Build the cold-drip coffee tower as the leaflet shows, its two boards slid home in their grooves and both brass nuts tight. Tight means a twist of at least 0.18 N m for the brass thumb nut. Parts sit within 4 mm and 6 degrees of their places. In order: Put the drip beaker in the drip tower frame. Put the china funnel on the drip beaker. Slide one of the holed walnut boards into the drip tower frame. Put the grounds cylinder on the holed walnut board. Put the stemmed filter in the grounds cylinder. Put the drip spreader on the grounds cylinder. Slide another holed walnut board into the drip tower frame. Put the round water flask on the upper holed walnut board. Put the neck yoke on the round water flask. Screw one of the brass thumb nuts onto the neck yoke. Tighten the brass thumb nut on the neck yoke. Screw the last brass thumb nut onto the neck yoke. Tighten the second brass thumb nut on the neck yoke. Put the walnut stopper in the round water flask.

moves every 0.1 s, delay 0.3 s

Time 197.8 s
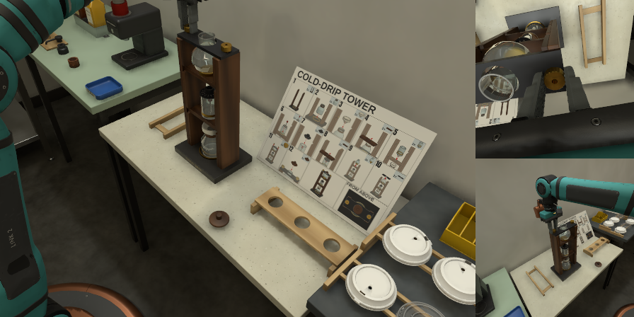C542 R468606490500600500436500577025

R499498499500565500500
R499499499500491500500
R500499499
hold
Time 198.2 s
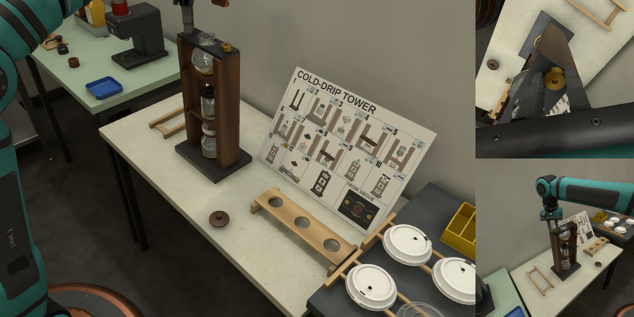C542 R468606490501600500512500599026

hold
hold
R500499499500517500500
R500499499500536500500
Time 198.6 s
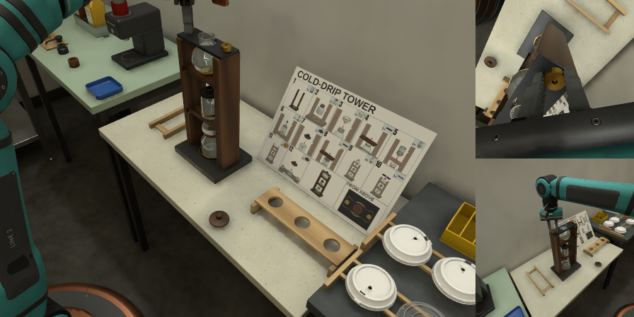C542 R468606490500600500495500600025

R500499499500549500500
R500499499500550500500
R500499499500541500500
R500499499500529500500
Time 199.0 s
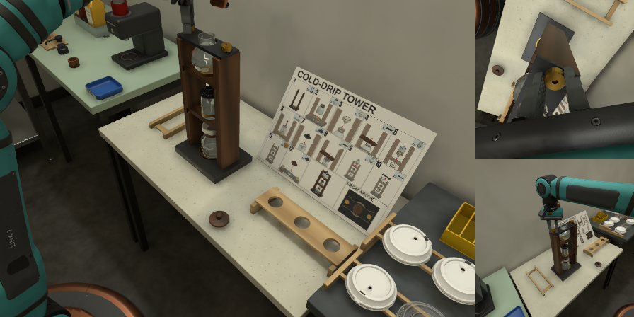C542 R468606490500600500519500598025

hold
R500499499500507500500
hold
hold
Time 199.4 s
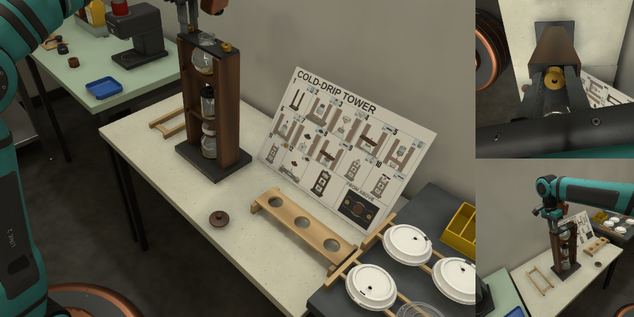C542 R468606489500600500561500579026

hold
R499499500500500499512
hold
hold
hold
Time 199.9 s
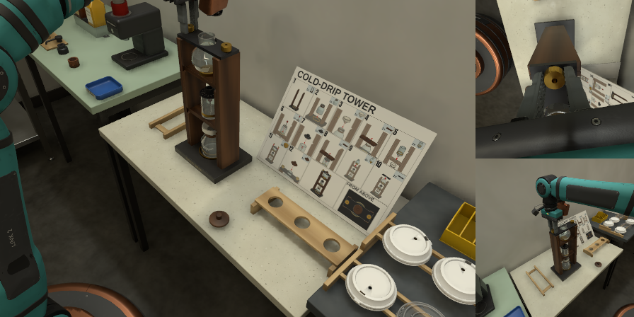C542 R468606489500600500563500577025

hold
hold
R499486496
R499473491501500501500
R498466478502498501500
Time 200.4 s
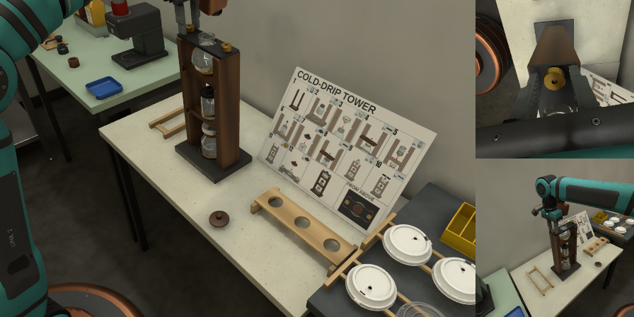C542 R468606490501600500563500577037

R497469463502497501500
R498480449502497501500
R500494441502498501500
R504512440
